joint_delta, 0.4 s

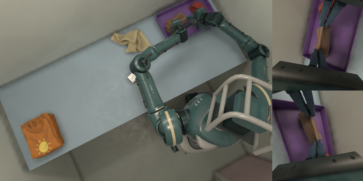R joints 62 34 -60 86 57 -61 -61, 632 -124 909, 55 34 -76, 76 16 63, 4. L joints 94 11 -108 81 55 -54 4, 612 -30 908, 64 -17 -75, -77 -16 -62, 5. Torso joints 359. Base. Camera 129 351 2061, 13 -4 -99, -25 -97 0

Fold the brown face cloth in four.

R525478512466479532487501 L528492495470477511489499 B500500500
